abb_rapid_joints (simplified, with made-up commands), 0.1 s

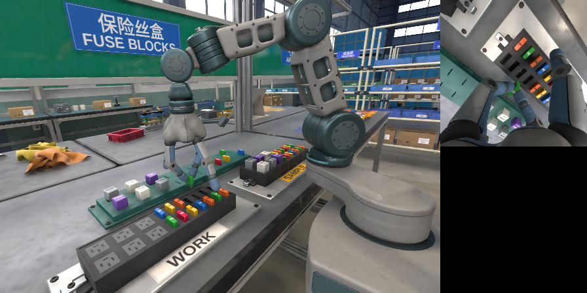R joints 34 -80 14 98 1 68 -42, 464 176 104, 1 0 -100, 6 100 0, 4, tips 0 -12 157, 100 0 155, 0 12 157, -100 0 155. Torso joints 584. Base. Camera 69 504 326, 62 -73 -29, -77 -64 -4
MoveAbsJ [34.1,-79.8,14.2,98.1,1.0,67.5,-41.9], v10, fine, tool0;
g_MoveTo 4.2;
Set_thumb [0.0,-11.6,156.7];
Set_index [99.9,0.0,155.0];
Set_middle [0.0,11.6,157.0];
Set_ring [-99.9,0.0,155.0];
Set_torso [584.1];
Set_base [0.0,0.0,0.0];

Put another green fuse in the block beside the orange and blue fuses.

MoveAbsJ [32.0,-82.1,14.3,99.6,0.1,66.0,-36.8], v300, fine, tool0;
g_MoveTo 0.0;
Set_thumb [0.0,-2.0,152.1];
Set_index [98.9,0.0,155.0];
Set_middle [0.0,-3.4,148.9];
Set_ring [-97.9,0.0,155.0];
